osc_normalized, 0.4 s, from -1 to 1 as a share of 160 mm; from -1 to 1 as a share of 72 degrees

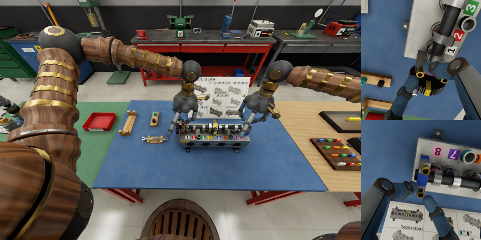R 627 -284 179, 0 1 -100, 43 90 0, 18, tips 0 -19 179, 143 0 160, 0 19 179, -141 0 162. L 567 78 179, -1 9 -100, -37 -93 -8, 18, tips 0 19 178, 141 0 162, 0 -19 178, -141 0 162. Base. Head 10 48. Camera 114 12 689, 65 12 -75, 18 -98 0

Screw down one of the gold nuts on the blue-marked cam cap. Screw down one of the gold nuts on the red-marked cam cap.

[-0.001, 0.000, 0.002, -0.005, -0.001, 0.033, 0.82, 0.000, 0.000, 0.000, 0.006, 0.000, -0.005, 0.000, 0.000, 0.000, -0.002, 0.000, 0.001, 0.000, 0.000, 0.000, 0.000, 0.000, 0.000, 0.81, 0.000, 0.000, 0.000, 0.001, 0.000, 0.000, 0.000, 0.000, 0.000, -0.019, 0.000, -0.016, 0.000, 0.000, 0.000, 0.000, 0.000]
